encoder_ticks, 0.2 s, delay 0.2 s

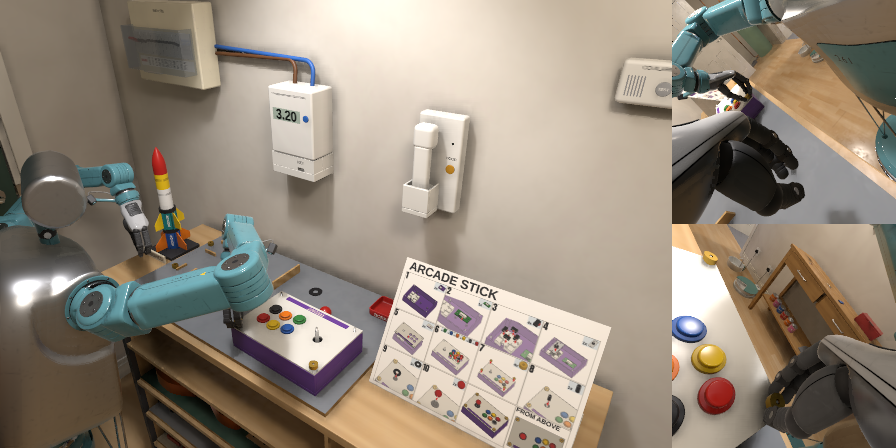R joints 141 58 -120 120 124 -115 -150, 370 -334 94, -1 0 -100, -88 -47 0, 13, tips 15 32 124, 24 59 126, 6 60 125. L joints 115 46 -77 123 119 -68 -21, 387 76 143, 0 0 -100, 18 98 0, 15, tips 15 -32 124, 24 -62 125, 6 -61 125. Torso joints 153. Base. Camera -238 -1089 842, 71 53 -46, 59 -80 -1
3653,2712,684,3409,3453,740,340,13,15,32,124,24,59,126,6,60,125,3356,2568,1173,3452,3401,1276,1806,15,15,-32,124,24,-62,125,6,-61,125,153,0,0,2048

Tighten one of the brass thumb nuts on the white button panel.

3649,2755,677,3348,3529,779,518,0,18,60,112,21,46,120,5,48,119,3356,2568,1173,3453,3400,1277,1807,15,15,-32,124,24,-61,126,6,-61,125,153,0,0,2048
